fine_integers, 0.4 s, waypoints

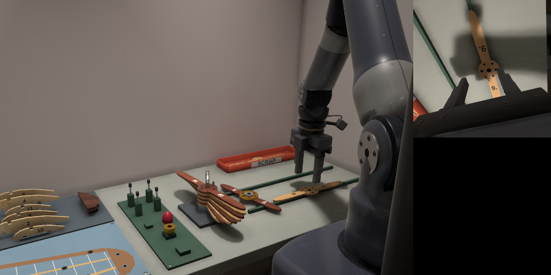R 447 -190 57, 2 0 -100, -100 3 -2, 60. Base. Camera -277 539 476, 83 -47 -30, -50 -87 0
44665,-19016,5710,-21785,22449,-131,6048,0,0,0

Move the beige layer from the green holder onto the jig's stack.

43486,-18664,4258,-21816,22494,-22,6048,12,-13,1
